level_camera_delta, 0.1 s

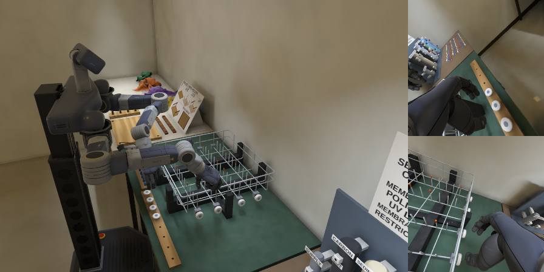R 14 764 966, -14 97 19, 98 12 14, 46, tips 15 17 124, 24 77 126, 6 77 125, -10 40 66, -21 39 60. L -247 830 1076, 6 100 3, -37 -1 93, 45, tips 15 -17 124, 23 -77 125, 6 -77 125, -10 -40 66, -21 -39 60. Base. Camera 986, 0 48 88, 100 0 0

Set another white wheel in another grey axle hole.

R500500500500500500501t500500500m500499501r500500500l500500500 L507542484499504499501t500500500i500500500m500500500l500500499 B500500500
